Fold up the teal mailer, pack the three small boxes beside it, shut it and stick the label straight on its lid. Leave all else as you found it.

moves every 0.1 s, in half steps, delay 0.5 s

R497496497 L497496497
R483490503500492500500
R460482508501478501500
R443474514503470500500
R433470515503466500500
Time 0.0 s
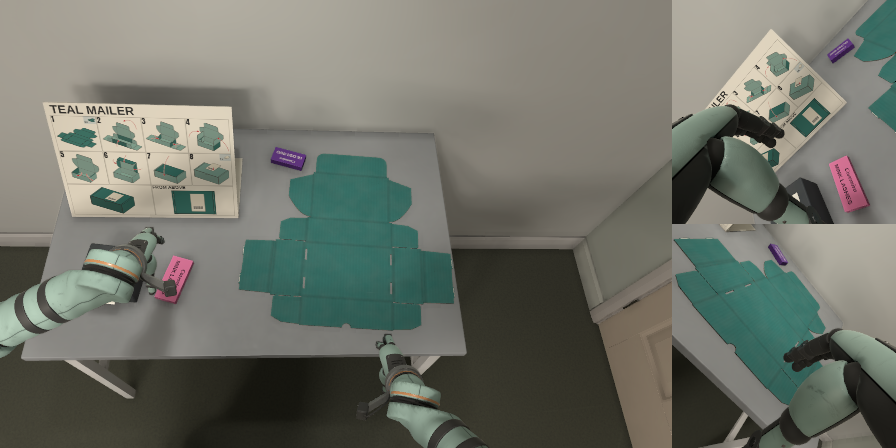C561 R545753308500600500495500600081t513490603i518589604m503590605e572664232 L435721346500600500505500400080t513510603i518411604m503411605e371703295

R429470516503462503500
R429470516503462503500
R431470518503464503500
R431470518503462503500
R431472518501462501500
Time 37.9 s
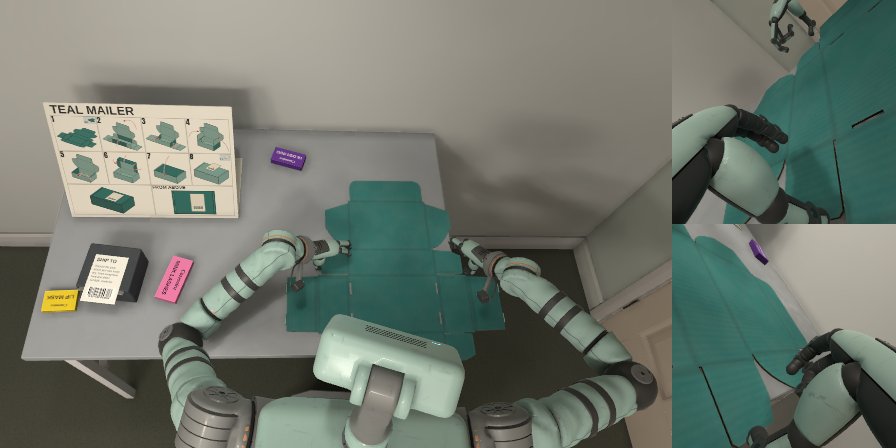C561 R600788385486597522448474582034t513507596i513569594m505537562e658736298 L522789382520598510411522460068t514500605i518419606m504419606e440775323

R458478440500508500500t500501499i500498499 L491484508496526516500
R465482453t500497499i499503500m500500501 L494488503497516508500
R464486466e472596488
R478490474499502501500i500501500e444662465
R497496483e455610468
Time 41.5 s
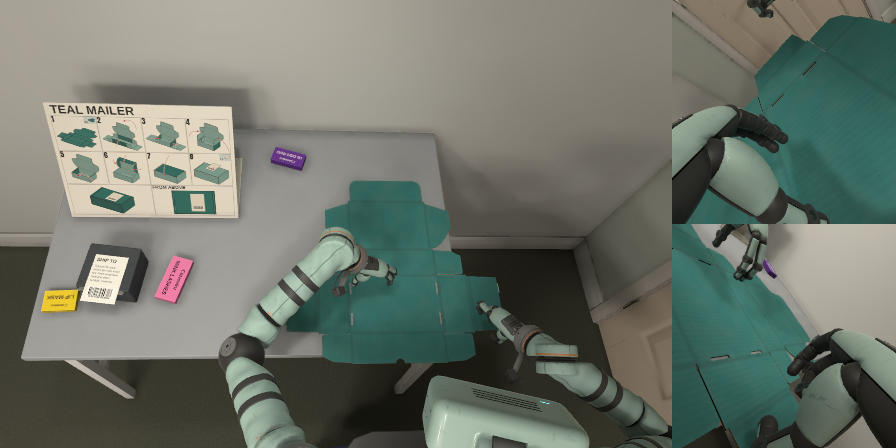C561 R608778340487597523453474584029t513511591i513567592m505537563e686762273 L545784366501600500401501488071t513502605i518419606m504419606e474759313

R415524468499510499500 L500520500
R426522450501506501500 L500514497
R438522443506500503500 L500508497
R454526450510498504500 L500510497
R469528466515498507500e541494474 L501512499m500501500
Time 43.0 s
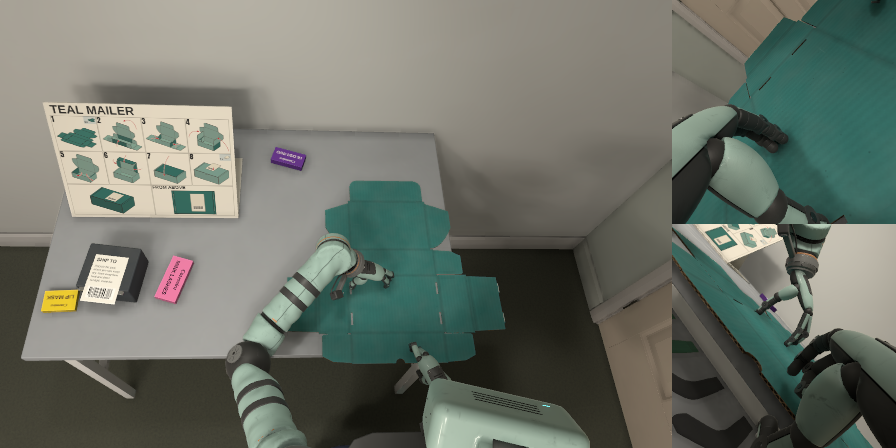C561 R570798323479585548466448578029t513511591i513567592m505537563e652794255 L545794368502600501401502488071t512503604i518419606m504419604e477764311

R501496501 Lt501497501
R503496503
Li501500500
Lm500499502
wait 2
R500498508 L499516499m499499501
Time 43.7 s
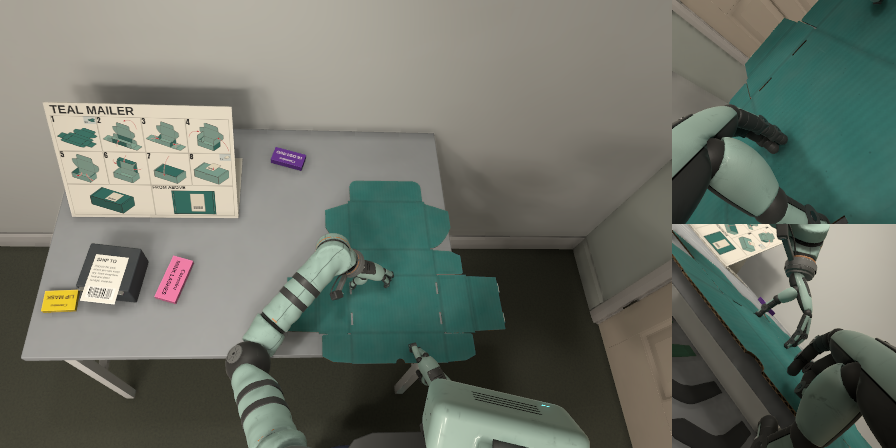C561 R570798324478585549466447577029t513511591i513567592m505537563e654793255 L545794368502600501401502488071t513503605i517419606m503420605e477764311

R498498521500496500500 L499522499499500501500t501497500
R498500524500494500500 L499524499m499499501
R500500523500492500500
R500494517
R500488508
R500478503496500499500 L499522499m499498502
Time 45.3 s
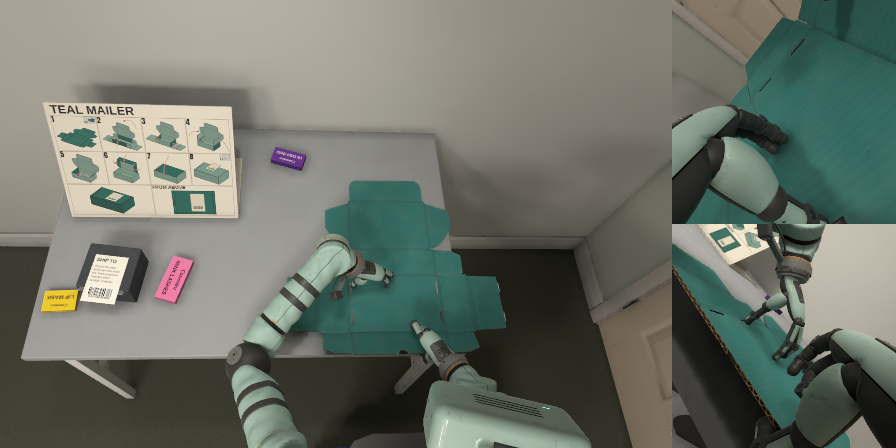C561 R570786333481591536459459581030t514509591i513567592m505537563e648793272 L545794368503600501401503488071t512503605i518419606m503420605e477764311

R499514554489502494500
R500520545494502497500
R501524533499500499500 Lm500498502
R501522521
R501518513
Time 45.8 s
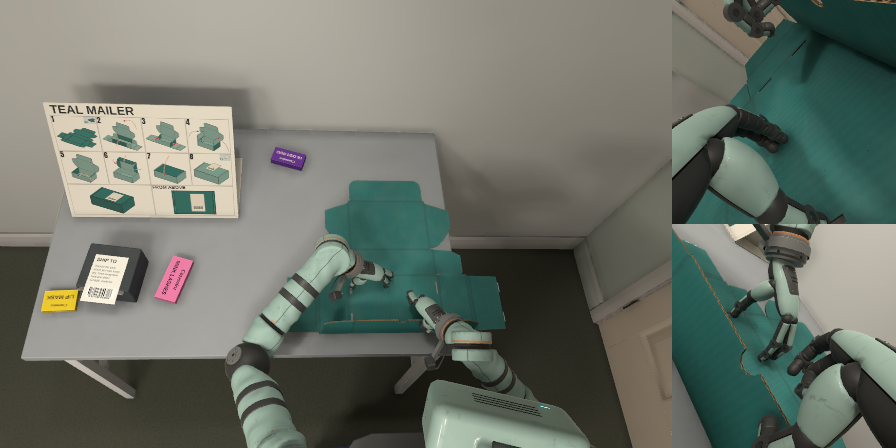C561 R569782348490598520455478587028t513511590i513567592m505537563e634791288 L545794368503600501401503488070t513502604i518419606m503419605e477764311

R500518508 Lt502496501
R501522507t499499500
R501522507 Lm501498502
Lt503496501
Rt500497501
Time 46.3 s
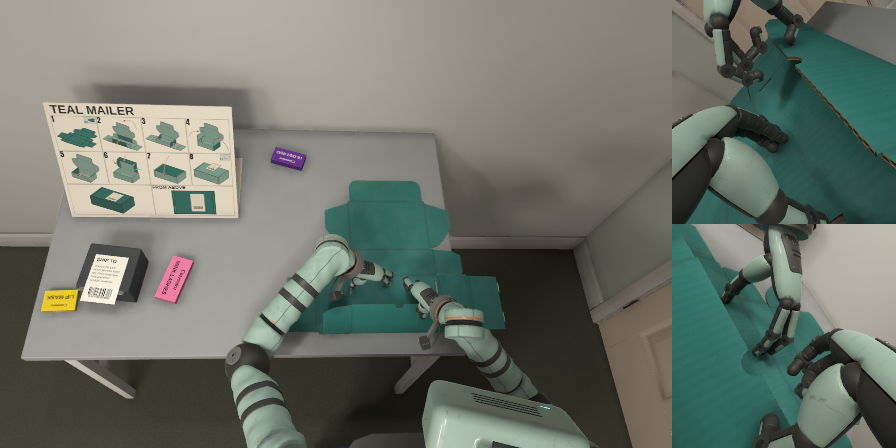C561 R569787356492598516455483588027t513512590i513567592m505537563e633788294 L545794368503600502401503488070t512502604i518419606m503419605e477764311

Lm502499501
Rt501496501
Rt501496501 Lt504497501
Rt501495501
hold
Lm502499502
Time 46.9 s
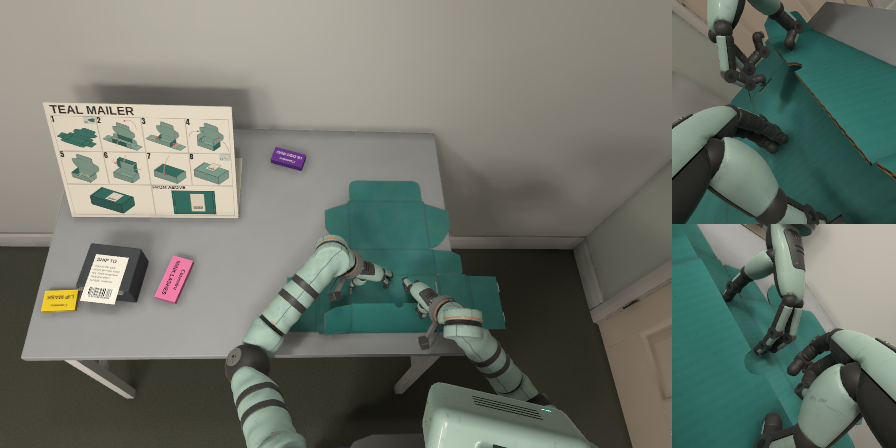C561 R569787356493599515455483588026t512513590i513567592m505537563e633788294 L545794368503600502401504488070t512502605i518419606m503419605e477764311

L500522500497500503500
hold
Lm502499501
hold
hold
Lt504497500
hold
Rt499500500
Rt500501500
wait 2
Rt499501500 Lm502500502
hold
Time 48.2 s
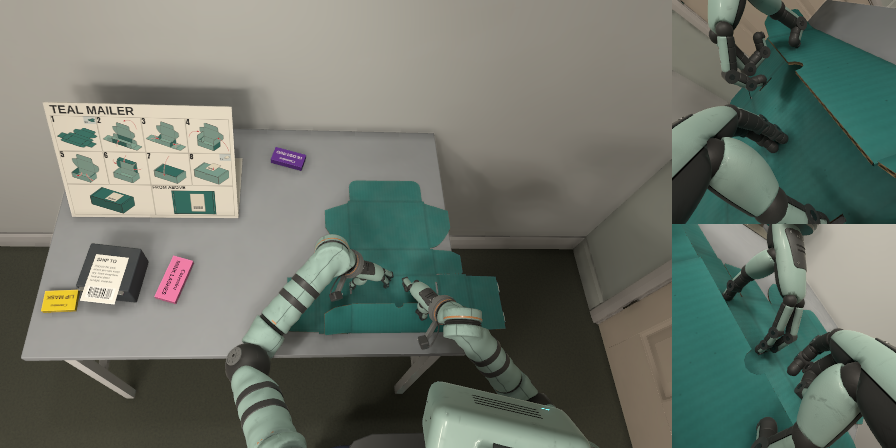C561 R569788357493599515455483588030t513509591i513567592m505537563e633788294 L545794368503600502401503488070t513502604i518419606m504419605e477764311

Rt499502500 Lt503497501
hold
Rt498502500
Rt498502500
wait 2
Rt498502500 Lm501500501
hold
Rt498503500
hold
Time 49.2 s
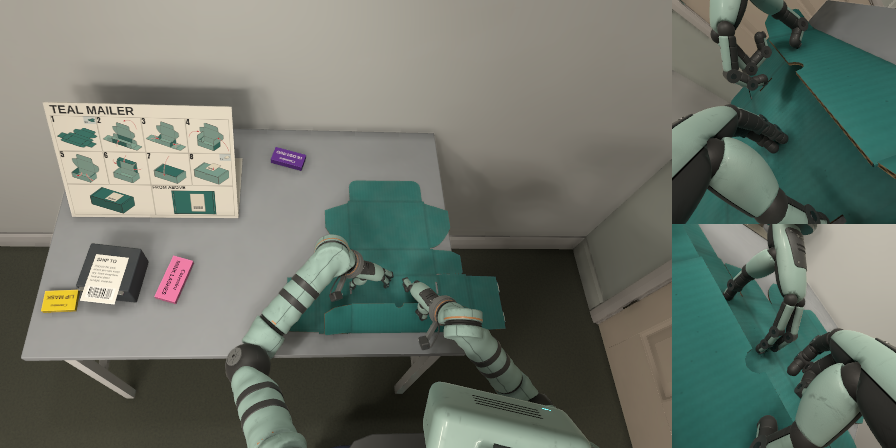C561 R569788356493599515455483588029t514510591i513567592m505537563e633788294 L545794368503600502401503488070t513502604i518419606m503419605e477764311

Rt497503499
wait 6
R501506510t497503500 Lm502500502
R501500507
R501490499e508496503
R503482489e504498501
R503478475
R502474462
R502478456
R502484453 Lt502496502m500499502
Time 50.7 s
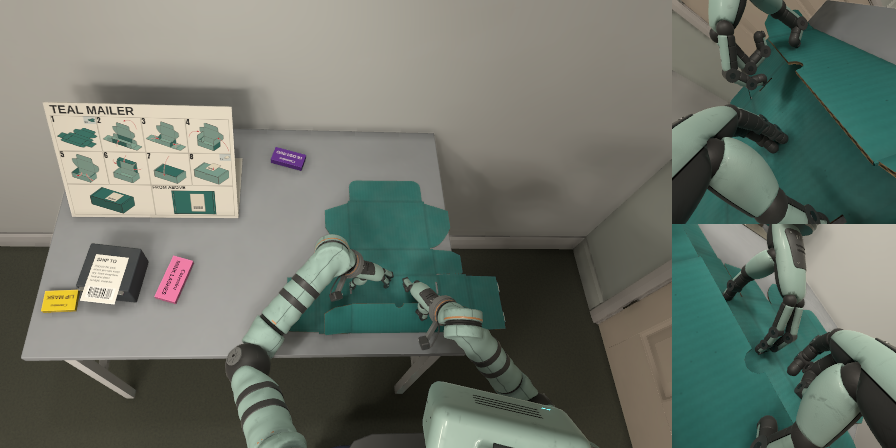C561 R569788356493599515455483588029t514510591i513567592m505537563e633788294 L545794368503600502401503488070t513502604i518419606m504419605e477764311

R502486456
R502484462e493506487 Lt501496501m499499501
R500468480t502498500e498490518
R506456500497498500500t503498500e494480540
R534472506493494496500
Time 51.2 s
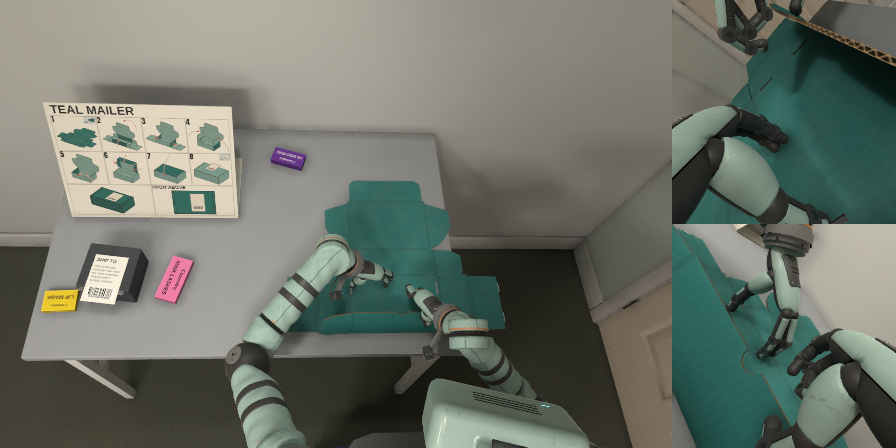C561 R570782349492598516455482588026t510513590i513567592m505537563e632790292 L545794369503600502401503488071t514503604i518419606m505419605e477764311

R564494502486492491500t501499500 Lt502496500
R579504501482492490500
R582506501482490490500 Lt501496500
R576506501485490490500e585470512 Lt501496500
R562504501486492491500e586464514 L500522497
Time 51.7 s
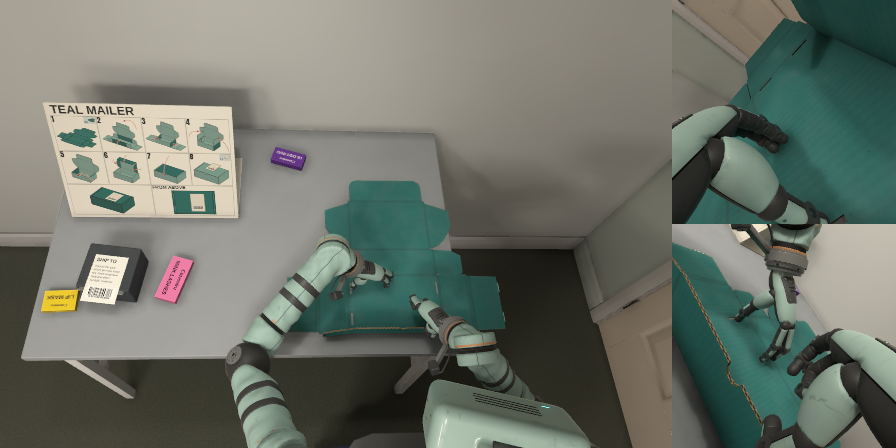C561 R570774341492598515455483588027t512512590i513567592m505537563e630789293 L545794368503600502401503488070t513502605i518419606m504419605e477764311

R548504501487496493500e555474505 Lm499499502
R534502500492496494500
R518500502
hold
hold
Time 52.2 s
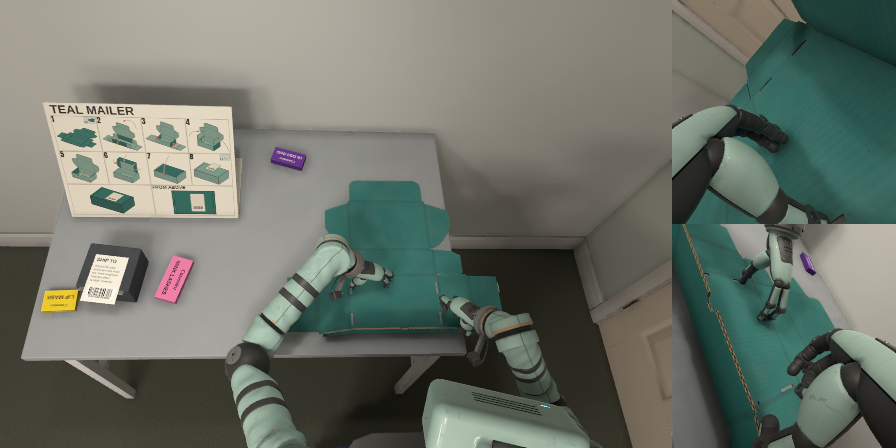C561 R590775341500600501446499584028t513511590i513567592m505537563e644785294 L545794368503600502401503488070t513502604i518419606m504419605e477764311

R500500500
R500502500500502500500 Lt502495501
R503510500506512503500
R504518499513522507500
R503522497515526507500 Lt501495502
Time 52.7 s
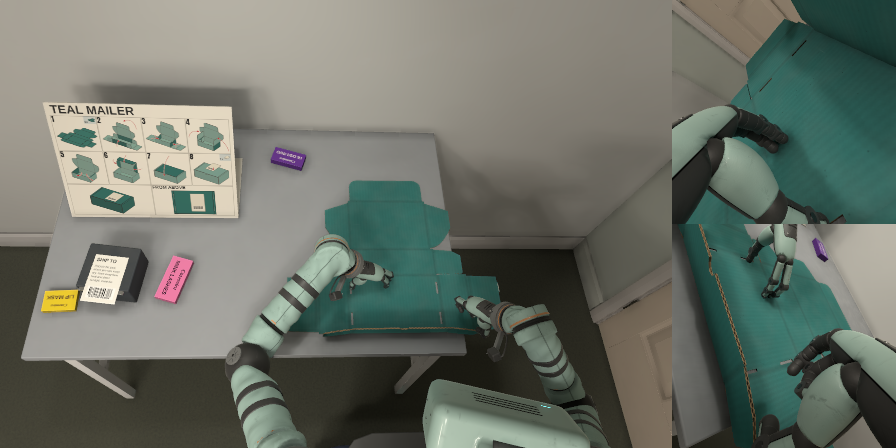C561 R598775340504600495444506582028t513511590i513567592m505537563e653782295 L545794368503600502401504488071t513502604i518419606m503419605e477764311

R503522497515528507500
R504522499517528509500e475534435
R504524499515524507500 Lt502495501
R504532501510514502500 Lm500498502
R504536510
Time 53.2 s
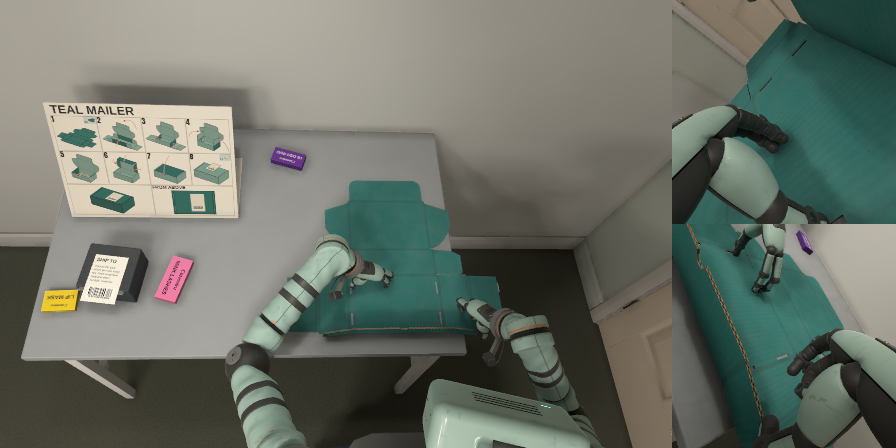C561 R599778340500600501454499589028t513511590i513567592m505537563e650786289 L545794368503600502401504488071t513502604i518419606m503419605e477764311

R505520534500502500500
R505500557
R499496557500504500500
R495498547500506500500 Lt502495500
R485498539501506501500 Lm500498501
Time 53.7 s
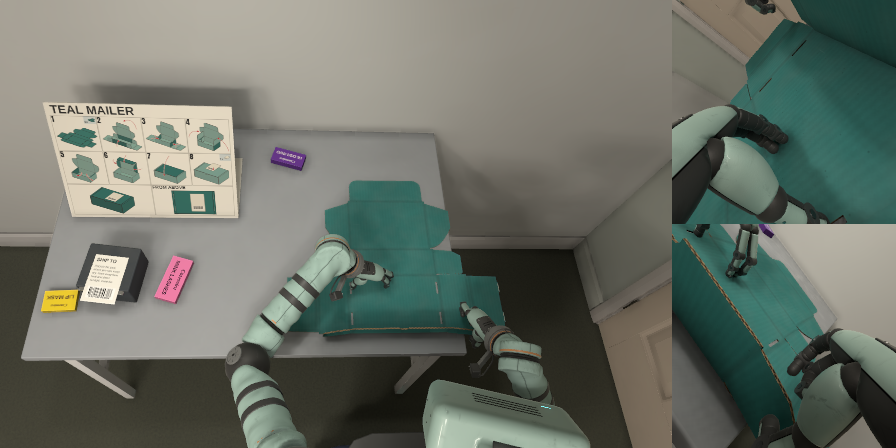C561 R600786340497599513472486595028t513511590i513567592m505537563e646794273 L545794368503600502401503488070t512502605i518419606m503419605e477764311

R476496535500506500500
R467492529497506500500
R460490525493508499500
R453490518490508498500
R450492512490506498500e454488539
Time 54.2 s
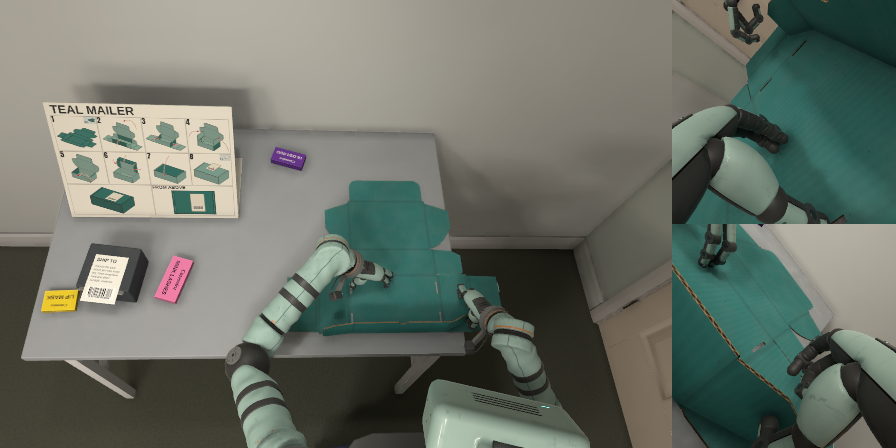C561 R600787353497599513476486596029t513511591i513567592m505537563e645792280 L545794368503600502401503488070t513502605i518419606m503419605e477764311

R452494502490506498500e471484536
R456498492490506498500t501500500e478486527 Lm500498502
R463502483493506499500e486490517
R472504477494506500500t502500500e494496508 Lt501495501
R479506473e501498504
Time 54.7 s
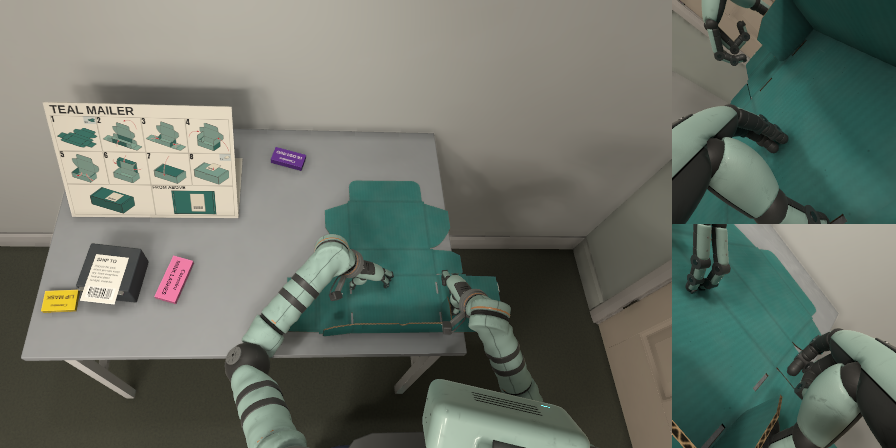C561 R589786360498600508482492598028t512511591i513567592m505537563e633790290 L545794368503600502401503488070t513502604i518419606m504419605e477764311

R483506474e503502497
R489506477e503504494
R493506482e504502496
R497504489e504500499
R500500497e500498500
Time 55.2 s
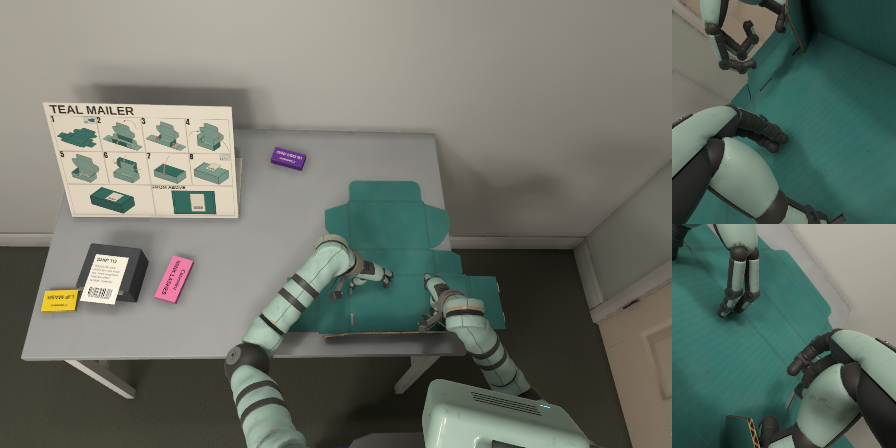C561 R578786356500600501487499599028t513511591i513567592m505537563e628787296 L545794368503600502401504488070t513502604i518419606m504419605e477764311

Re499498501
Lt501496502m499499502
hold
hold
R501500501
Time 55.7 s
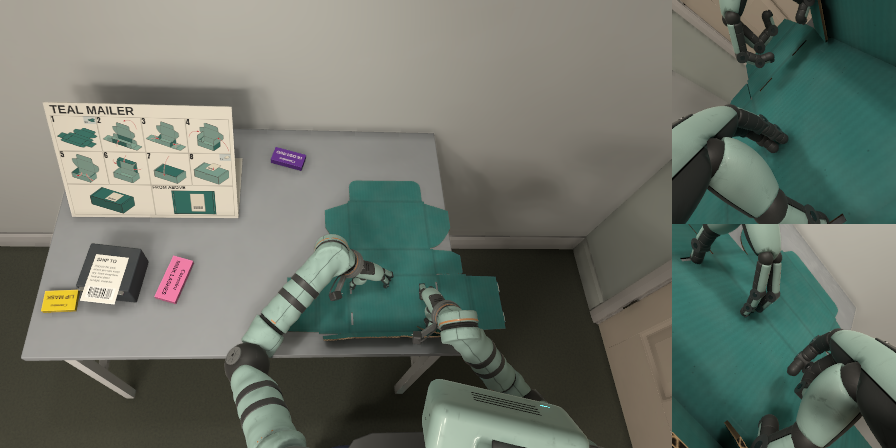C561 R576788351500600501487499599028t513511591i513567592m505537563e629788295 L545794368503600502401504488070t513502604i518419606m504419605e477764311

R501502501 Lt502496500
Lm500498501
Rt500499500
hold
Lm500498501
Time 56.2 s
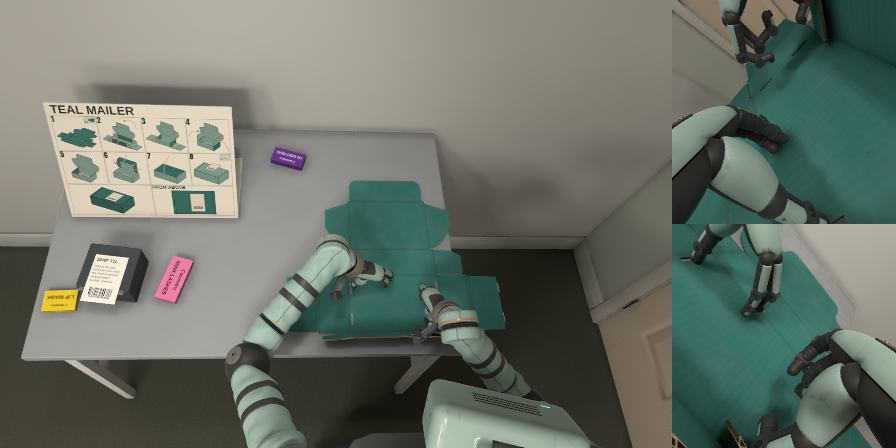C561 R576787351499600500487500599028t514511591i513567592m505537563e629788295 L545794368503600502401503488070t512502605i518419606m503420606e477764311

R506494511
R514482528t499499500
R524472538501498499500 Lt502496500
R532462539503496500500
R541450530507494501500t500501500
R546438516510494502500t500501500e531482520
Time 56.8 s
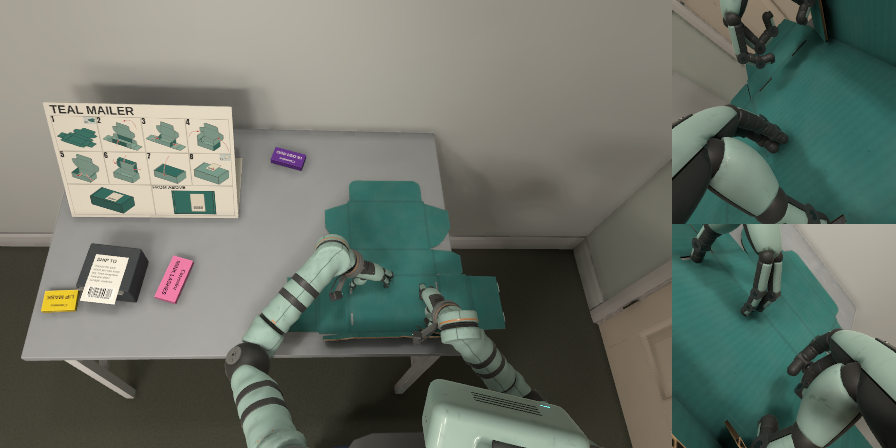C561 R576788351500600500487500599028t514511591i513567592m505537563e629788295 L545794368503600502401503488070t513502605i518419606m503419605e477764311

R551444509511488503500e542482512
R548466512511476506500 Lt501496501
R542484517510468507500
R538492522508466509500 Lm499499502
R532498524508466509500
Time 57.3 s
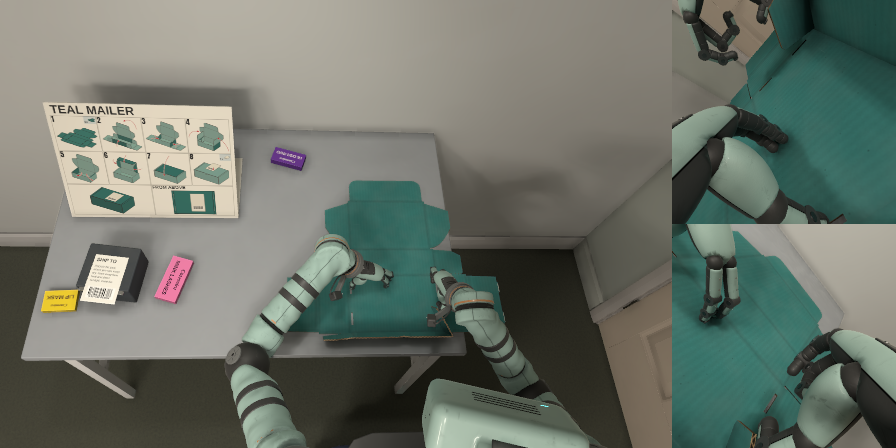C561 R583779359499600503484497599029t513510591i513567592m505537563e632784301 L545794368503600502401503488070t513502604i518419606m504419605e477764311

R525508526510466510500
R518514530510466510500e510510482 Lm500498502
R515522536510466507500e499508490
R509526538510466507500
R508528537508468509500
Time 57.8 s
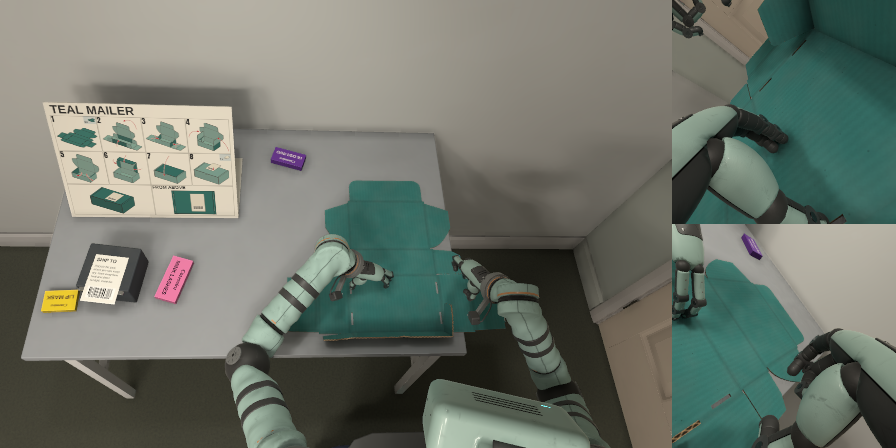C561 R595770364492599512462486592028t513511591i513567592m505537563e647780300 L545794368503600502401503488070t513502604i518419606m503419605e477764311

R508528537508468509500 Lt502495502
R507528538511466509500
R507528538511466509500
R507528538510466507500
R507528535510466507500
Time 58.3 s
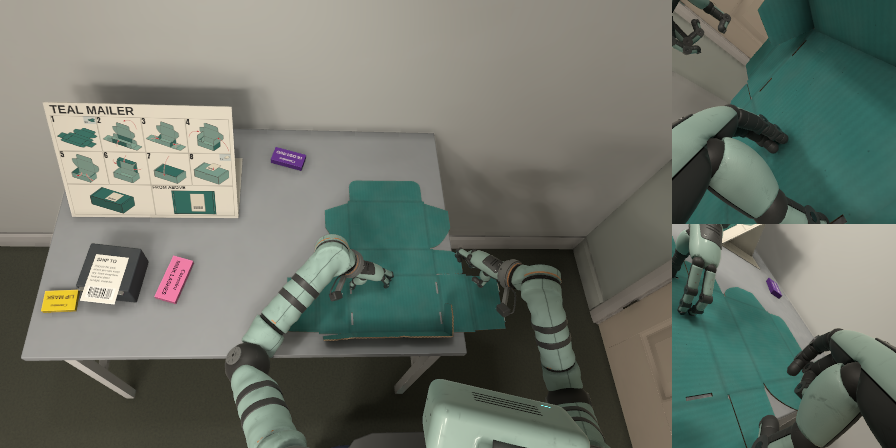C561 R600775372479596516437474573028t513511591i513567592m505537563e650781297 L545794368503600502401503488070t513502604i518419606m503419605e477764311

R507532533510466507500e474480536
R504540527510474510500 Lt502495500
R503550520508484514500
R504552513507494513500
R501544507504498510500 Lt501495500m499497502
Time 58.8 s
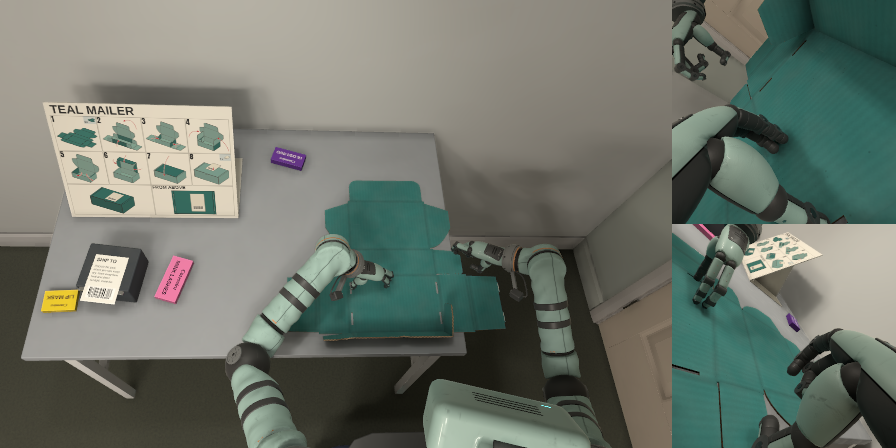C561 R602783383465593515420462546028t513511591i513567592m505537563e648778302 L545794368503600502401503488070t513502605i518419606m503420605e477764311

R501530501503500506500
hold
hold
R501500501500500500500
hold
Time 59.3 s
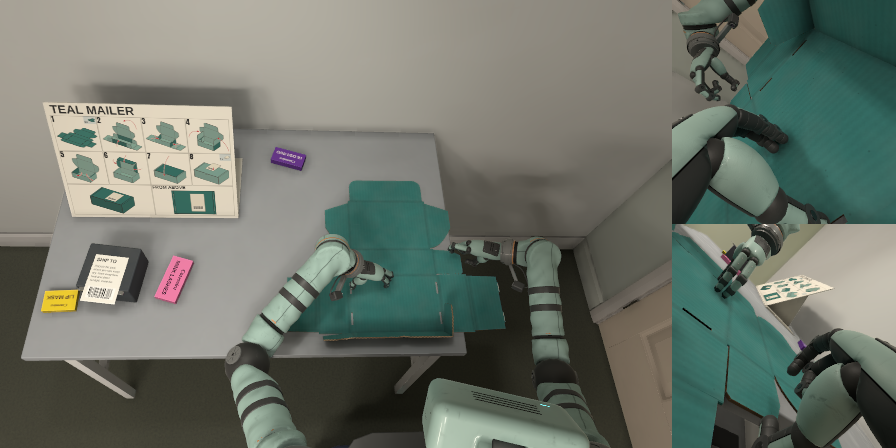C561 R602795389452586514417450525028t513511591i513567592m505537563e642775308 L545794368503600502401503488070t513502604i518419606m504419605e477764311

Lt502496501
R493498501
R480498500
R475500500
R477500500
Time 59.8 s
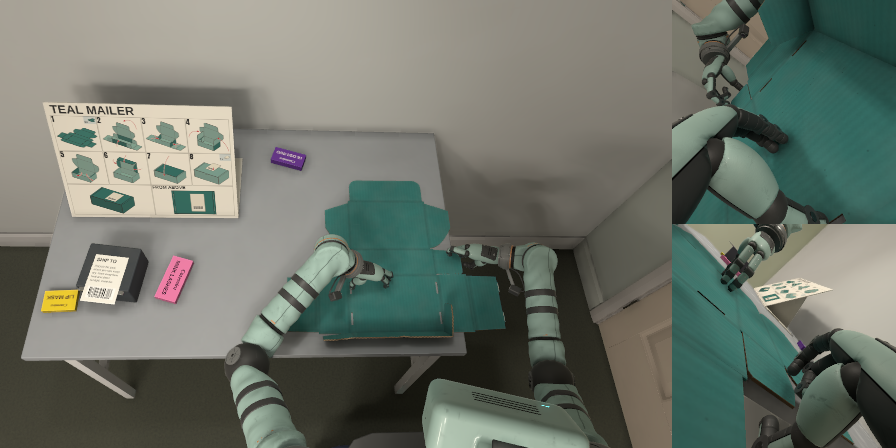C561 R602799389449585515419447524028t513511591i513567592m505537563e641776308 L545794368504600502401504488070t513502604i518419606m503419605e477765311

R486496500
R494492500
R497484500499500499500
R497474500499500496500 Lt502496502
R493466501497500491500
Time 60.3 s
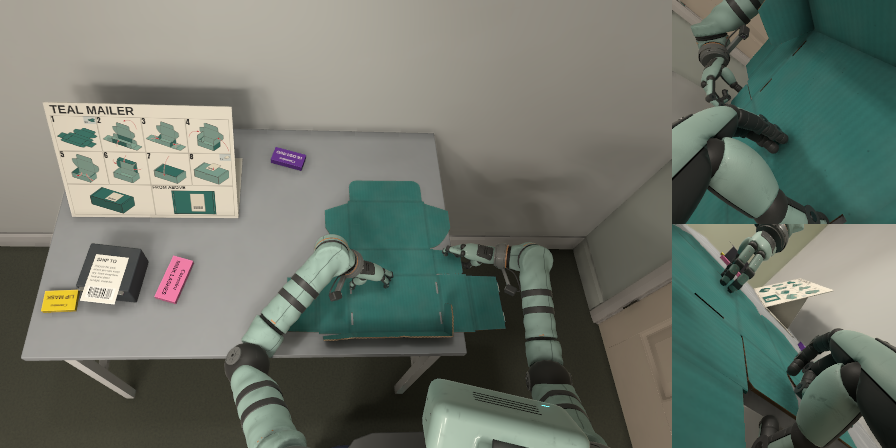C561 R599799389449585515419447524028t513511591i513567592m505537563e639777308 L545794368504600502401504488070t513502604i518419606m503419605e477765311

R487458501494500486500 Lm500497501
R479456501493500482500
R467458501495500480500
R458464500495500480500 Lt501495500
R452472499493500479500
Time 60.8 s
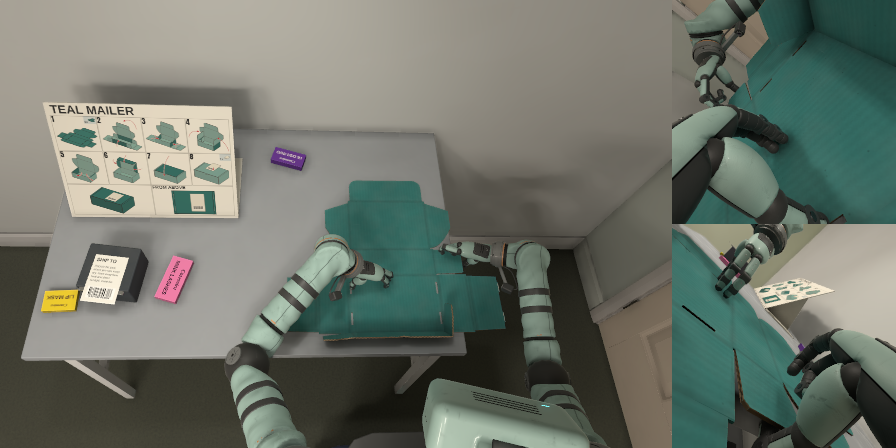C561 R597795389451586515418449524028t513511591i513567592m505537563e639777308 L545794368504600502401504488070t513502604i518419606m503419605e477765311

R448482498493500479500
R445492498495500480500
R446504499496500484500t501500499
R449516499496500490500
R456524498497500494500e463502502
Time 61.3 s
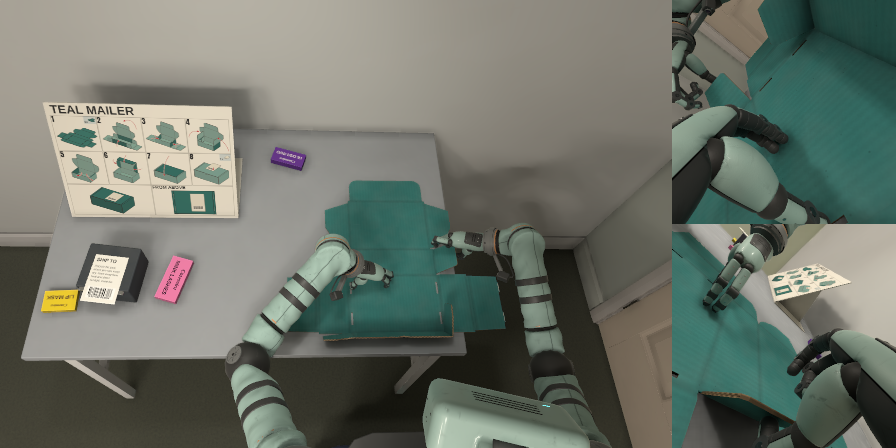C561 R590785389466594510410465527028t513511591i513567592m505537563e639772313 L545794368503600501401503488070t513502605i518419606m504419605e477764311

R467530498 Lt501496500
R476536498
R480536500
R486526500
R494510500t499500500
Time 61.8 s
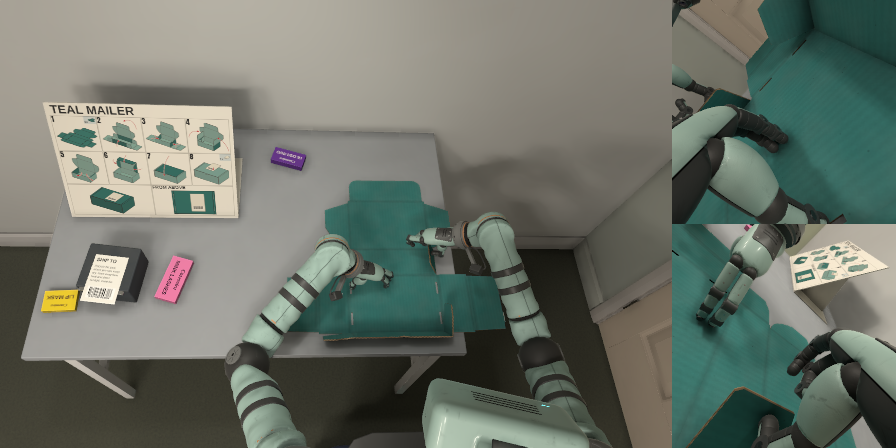C561 R576784389482598505406482528028t513511591i513567592m505537563e632767318 L545794368503600502401503488070t513502605i518419606m504419605e477764311

hold
hold
R510480502t500499500 Lt502497501
R518462502
R527452502
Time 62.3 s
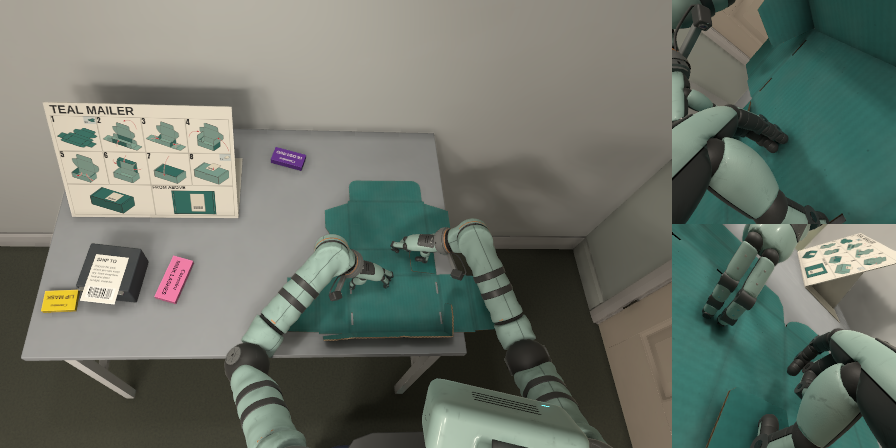C561 R568793388483598505406483528028t514511590i513567592m505537563e626769317 L545794368503600502401504488070t513502604i518419606m504419605e477764311

R530446502 Lm499498502
R521438502
R517436500 Lt501497501
R541452493500496503500
R568472484500492508500
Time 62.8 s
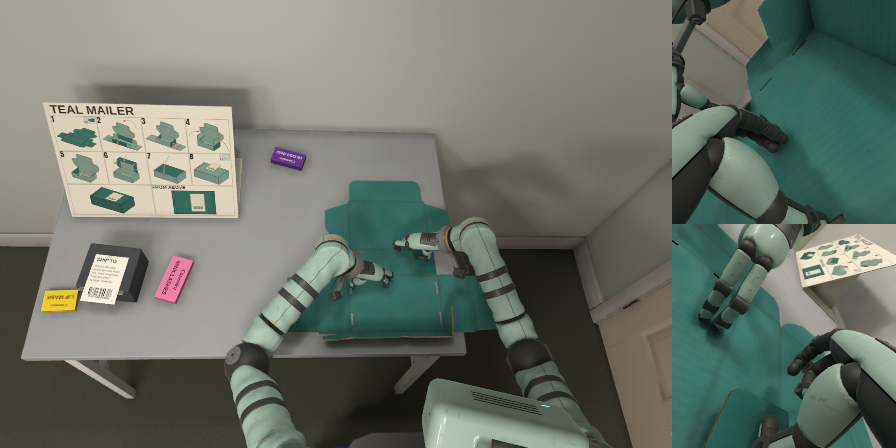C561 R570789388483598505406483528028t513511590i513567592m505537563e628768318 L545794368503600502401504488070t513502604i518419606m504419605e477764311

R586482480501490513500e551510481 Lm500498502
R592484477501488513500e553510477
R589496468500488511500e555512471
R587510460500488511500
R578526451501488513500 Lt502496501
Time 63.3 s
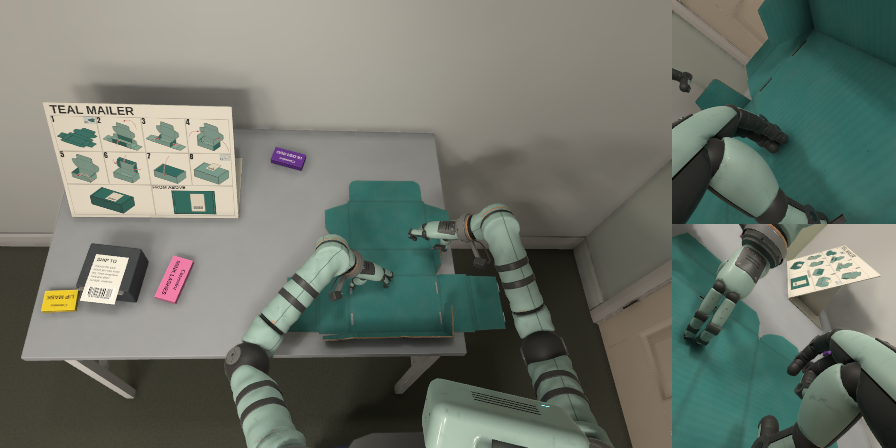C561 R578774388482598505406482527029t513511591i513567592m505537563e635763320 L545794368503600502401504488070t513502604i518419606m503419605e477764311

R568542444501488513500
R561548443500488511500 Lm500497501
R560550441500488511500
R559554443501488513500e525530442
R553558448501488513500e516528448
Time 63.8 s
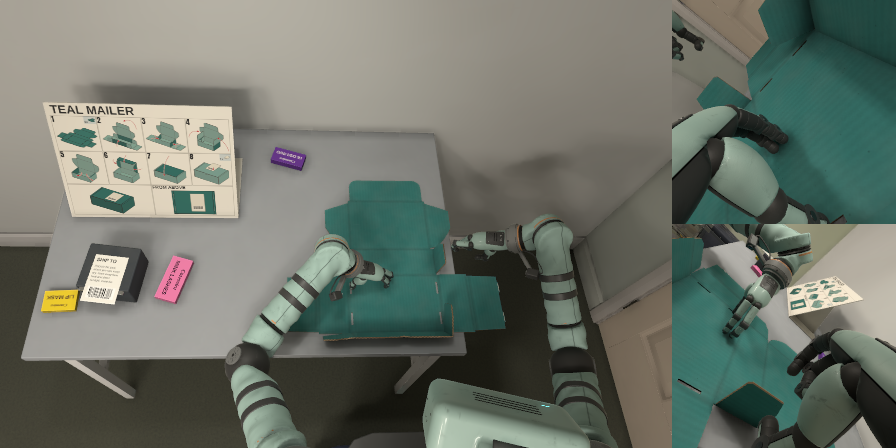C561 R602771379471596505406470517029t513511591i513567592m505537563e651767312 L545794368503600502401504488070t513502604i518419606m503419605e477764311

R537562464500492514500e502526462
R523562480498496516500
R509552492498498516500
R501536499500500511500
R500520500
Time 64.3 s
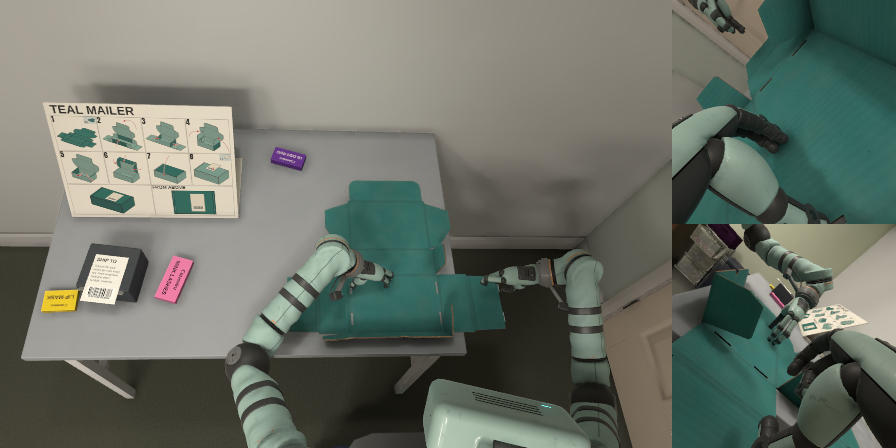C561 R619784363459591503409459506029t513511591i513567592m505537563e661776295 L545794368503600502401503488070t513502605i518419606m503419605e477764311

hold
hold
hold
hold
Lm500496502
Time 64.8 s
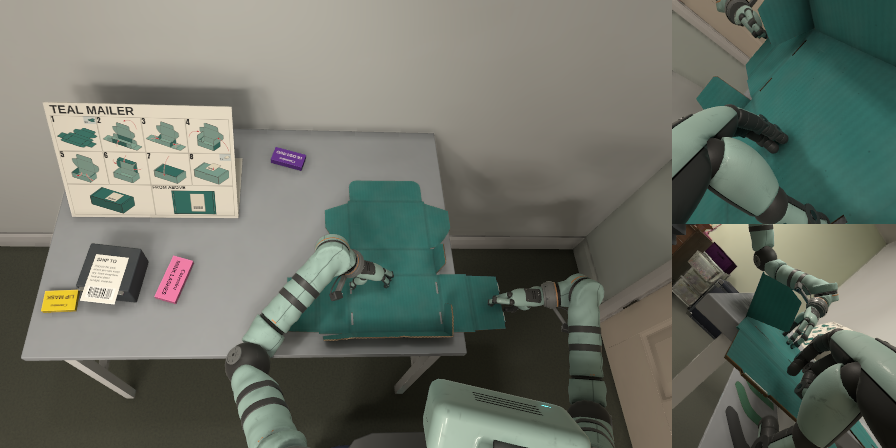C561 R624798357447585502415447502029t513511591i513567592m505537563e659782288 L545794368503600502401503488070t513502605i518419606m504419605e477764311

R499498501
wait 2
R487498501 Lm499496501
R475498500
R473498498
R477496500 Lt501496500
R487492501
R496484501
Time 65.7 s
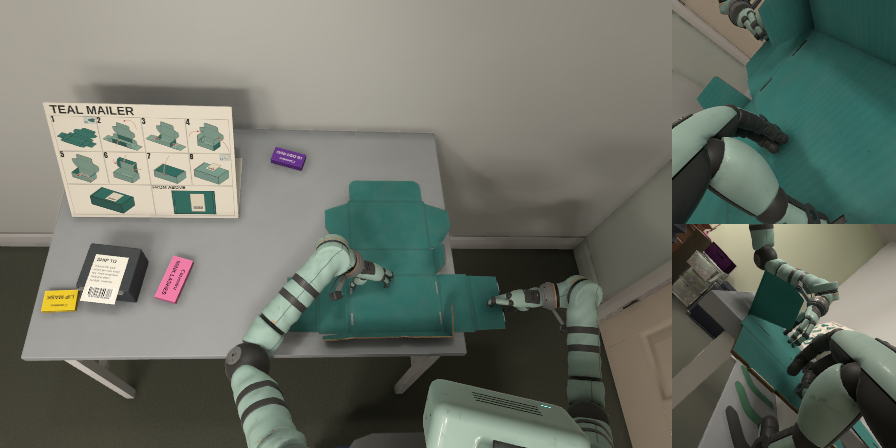C561 R624799357447585502415447503029t513511591i513567592m505537563e659782288 L545794368503600502401503488070t513502605i518419606m504419605e477764311

R499474501499500496500
R497464500499500493500
R493450501499500490500e513486513 Lt501496501
R487440501499500487500e513482519
R475434500500498486500t500501500
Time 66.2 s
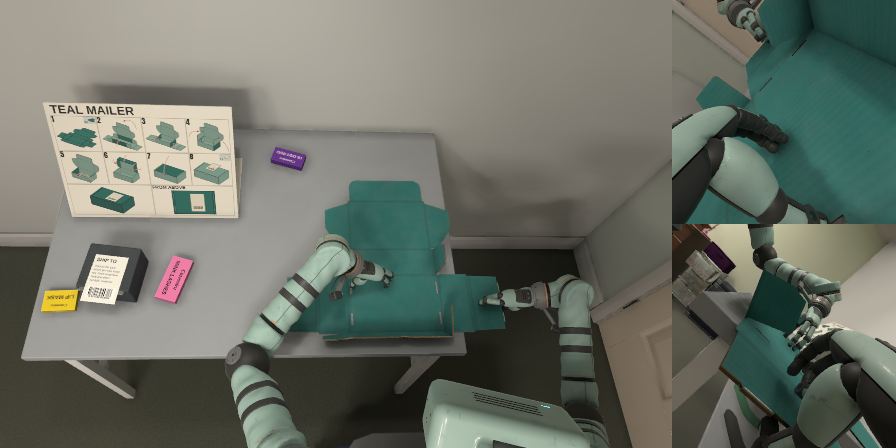C561 R619798357447585502415447503029t513511591i513567592m505537563e657783288 L545794368503600502401503488070t513502604i518419606m503419605e477764311

R463430500500500483500 Lm500496502
R451432498499500482500
R439438498499500484500 Lt502496501
R431448498499500484500e484474546
R425458498500500483500e473476549
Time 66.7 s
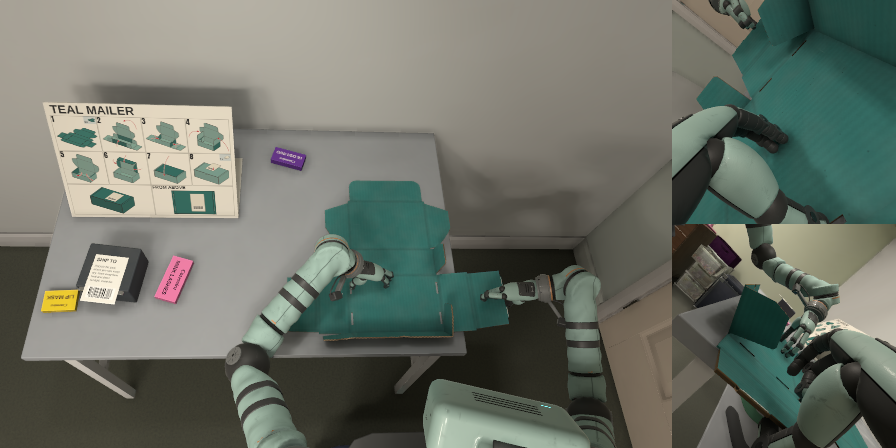C561 R617787357454589501411454503029t513511591i513567592m505537563e660780290 L545794368503600502401503488070t513502604i518419606m503419605e477764311

R419470498500500486500e467480546
R417482498499500487500e459484543
R415494496500500489500e450492538
R415504496500500492500e445500529
R419518498
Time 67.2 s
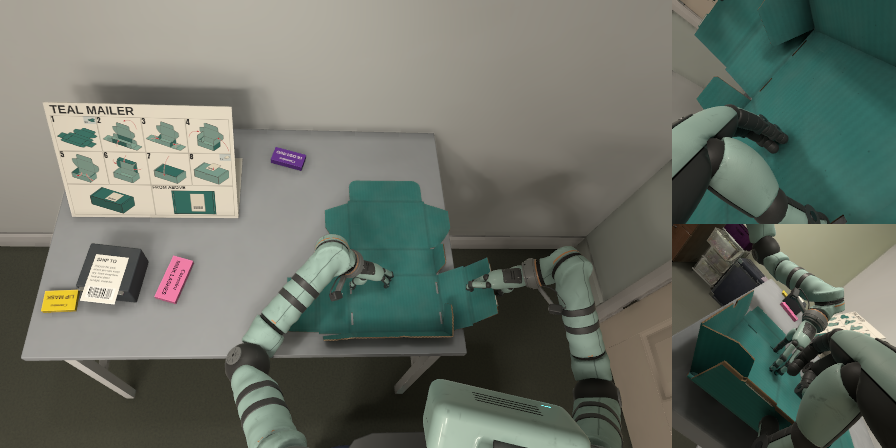C561 R603769356470595501405470503028t513511591i513567592m505537563e661772301 L545794368503600502401503488070t513502604i518419606m503419605e477764311

R431526498 Lt501496501
R459518498
hold
hold
Lm500496501
